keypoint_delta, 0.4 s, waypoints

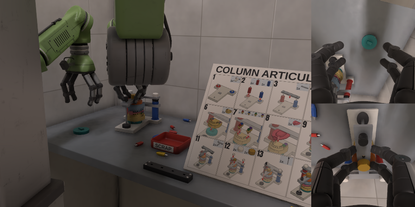R -80 249 1031, 10 97 24, -92 0 39, 23, tips 18 -18 147, 18 21 146, -18 21 146, -18 -19 146. L -243 239 954, 0 100 -1, -92 0 40, 74, tips 18 45 147, 18 -45 147, -18 -45 147, -18 45 147. Base. Camera 364, 0 25 97, 100 -1 0

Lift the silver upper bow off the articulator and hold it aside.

R500496500484500507514500495t500523489i500467484m500467484r500530485 L500500500496500502504500498t500500500i500500500m500500500r500500500 B500500500
